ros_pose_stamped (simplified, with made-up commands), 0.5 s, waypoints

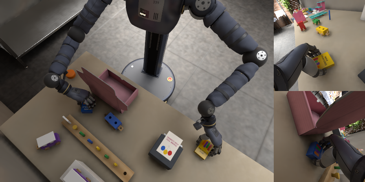R 590 -169 26, 27 25 -93, -40 91 13, 51, tips 16 13 125, 21 79 126, 4 80 125, -13 76 122, -27 75 110. L 573 481 21, 40 -6 -92, -37 -92 -10, 53, tips 16 -12 124, 21 -80 125, 4 -79 125, -13 -79 122, -28 -78 109. Base. Camera 825 215 898, -43 -17 -89, -38 92 1
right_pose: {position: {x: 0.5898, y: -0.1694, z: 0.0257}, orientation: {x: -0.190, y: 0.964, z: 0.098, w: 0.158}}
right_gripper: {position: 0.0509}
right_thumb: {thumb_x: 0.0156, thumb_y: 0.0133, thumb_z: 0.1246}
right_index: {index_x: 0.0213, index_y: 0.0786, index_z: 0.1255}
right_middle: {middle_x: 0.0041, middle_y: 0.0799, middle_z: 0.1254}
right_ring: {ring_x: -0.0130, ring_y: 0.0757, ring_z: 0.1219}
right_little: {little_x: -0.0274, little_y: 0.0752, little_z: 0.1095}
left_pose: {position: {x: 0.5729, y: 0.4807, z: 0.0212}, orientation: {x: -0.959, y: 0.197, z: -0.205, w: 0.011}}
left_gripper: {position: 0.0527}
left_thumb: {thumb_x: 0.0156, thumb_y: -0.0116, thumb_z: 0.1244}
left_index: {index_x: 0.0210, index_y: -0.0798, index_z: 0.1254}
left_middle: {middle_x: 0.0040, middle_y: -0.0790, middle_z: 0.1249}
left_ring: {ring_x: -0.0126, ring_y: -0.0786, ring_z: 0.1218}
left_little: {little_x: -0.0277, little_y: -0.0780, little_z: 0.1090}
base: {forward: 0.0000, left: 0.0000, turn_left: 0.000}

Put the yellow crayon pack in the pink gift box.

right_pose: {position: {x: 0.5837, y: -0.1866, z: 0.0673}, orientation: {x: -0.186, y: 0.965, z: 0.097, w: 0.157}}
right_gripper: {position: 0.0362}
right_thumb: {thumb_x: 0.0158, thumb_y: 0.0315, thumb_z: 0.1224}
right_index: {index_x: 0.0211, index_y: 0.0677, index_z: 0.1242}
right_middle: {middle_x: 0.0041, middle_y: 0.0741, middle_z: 0.1243}
right_ring: {ring_x: -0.0127, ring_y: 0.0732, ring_z: 0.1218}
right_little: {little_x: -0.0273, little_y: 0.0750, little_z: 0.1095}
left_pose: {position: {x: 0.5711, y: 0.4797, z: 0.0665}, orientation: {x: -0.959, y: 0.197, z: -0.205, w: 0.011}}
left_gripper: {position: 0.0383}
left_thumb: {thumb_x: 0.0151, thumb_y: -0.0302, thumb_z: 0.1216}
left_index: {index_x: 0.0209, index_y: -0.0697, index_z: 0.1243}
left_middle: {middle_x: 0.0041, middle_y: -0.0727, middle_z: 0.1239}
left_ring: {ring_x: -0.0124, ring_y: -0.0768, ring_z: 0.1216}
left_little: {little_x: -0.0275, little_y: -0.0775, little_z: 0.1090}
